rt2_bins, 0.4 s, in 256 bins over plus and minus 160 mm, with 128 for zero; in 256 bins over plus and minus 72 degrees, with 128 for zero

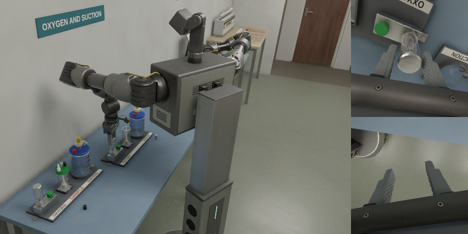R 359 -399 284, 0 0 -100, 75 -66 0, 52. L 442 188 133, 0 0 -100, -60 80 0, 43. Base. Camera -844 939 1052, 65 -61 -46, -67 -74 6

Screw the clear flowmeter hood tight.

0 128 128 128 128 128 128 134 128 128 128 128 128 206 155 128 128 128
